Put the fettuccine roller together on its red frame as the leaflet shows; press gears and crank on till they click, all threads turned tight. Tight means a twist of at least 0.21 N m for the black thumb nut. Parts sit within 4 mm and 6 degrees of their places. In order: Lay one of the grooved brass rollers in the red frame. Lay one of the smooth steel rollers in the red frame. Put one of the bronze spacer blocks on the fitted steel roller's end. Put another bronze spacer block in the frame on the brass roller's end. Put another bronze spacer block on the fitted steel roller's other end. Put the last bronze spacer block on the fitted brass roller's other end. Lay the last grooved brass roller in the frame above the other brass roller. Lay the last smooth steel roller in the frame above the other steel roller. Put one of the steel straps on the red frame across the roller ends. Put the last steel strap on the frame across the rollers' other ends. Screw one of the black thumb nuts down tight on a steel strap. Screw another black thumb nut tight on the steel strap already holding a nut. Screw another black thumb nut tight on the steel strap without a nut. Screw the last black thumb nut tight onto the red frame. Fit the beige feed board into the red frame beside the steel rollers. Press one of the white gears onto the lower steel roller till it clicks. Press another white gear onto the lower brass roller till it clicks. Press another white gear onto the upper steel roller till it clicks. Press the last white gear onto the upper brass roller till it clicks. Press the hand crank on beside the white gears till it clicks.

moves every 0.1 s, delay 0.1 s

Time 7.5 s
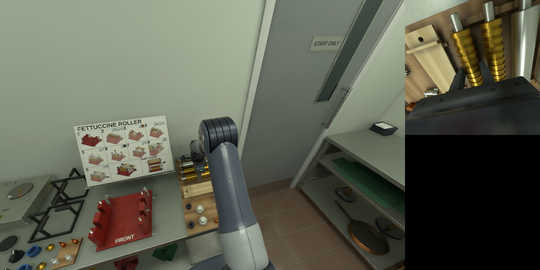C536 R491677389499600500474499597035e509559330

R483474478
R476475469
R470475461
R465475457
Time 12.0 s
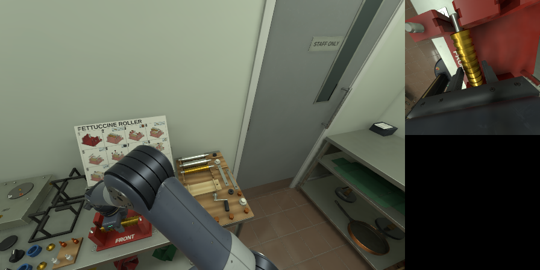C536 R412671320499600500474500597044e471556293

R506475502
R511472505
R521473512
R532476519
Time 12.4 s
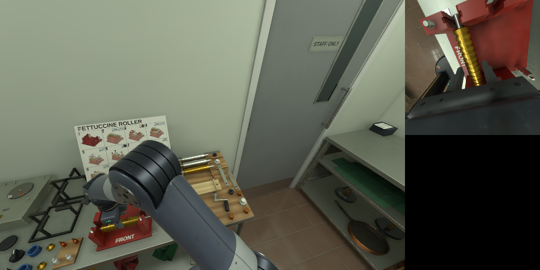C536 R415660321499600500474500597044e478550292

R541479529
R546481536
R547484540
R547487543
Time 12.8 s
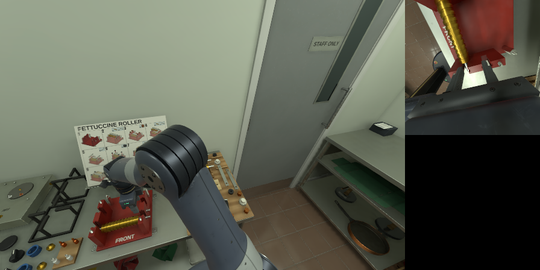C536 R432652335499600500474500597044e491543296

R546490545
R545492547
R543494549
R541496550
